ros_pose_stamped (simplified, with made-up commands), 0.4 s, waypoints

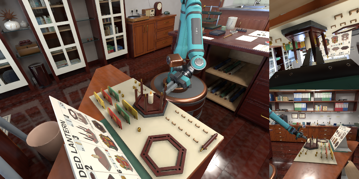R 651 200 102, 85 -31 -42, 34 94 0, 13. Base. Camera 1198 474 546, -59 -55 -58, -65 76 -5
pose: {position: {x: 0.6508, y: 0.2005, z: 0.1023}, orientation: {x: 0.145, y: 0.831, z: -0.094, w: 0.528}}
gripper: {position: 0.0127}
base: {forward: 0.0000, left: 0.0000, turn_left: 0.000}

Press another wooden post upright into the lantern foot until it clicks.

pose: {position: {x: 0.6509, y: 0.2006, z: 0.0995}, orientation: {x: 0.147, y: 0.833, z: -0.091, w: 0.526}}
gripper: {position: 0.0000}
